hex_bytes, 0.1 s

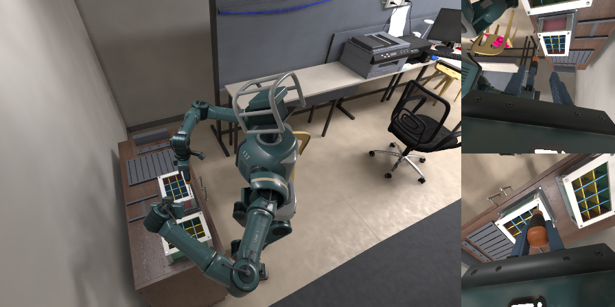R -209 885 719, -2 100 0, 10 0 -99, 29. L -218 815 513, 4 71 71, -100 0 5, 46. Base. Camera 1975, 0 72 69, 100 1 0

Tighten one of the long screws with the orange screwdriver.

8018038097F87FE68AFF680080080080080080095D800800800
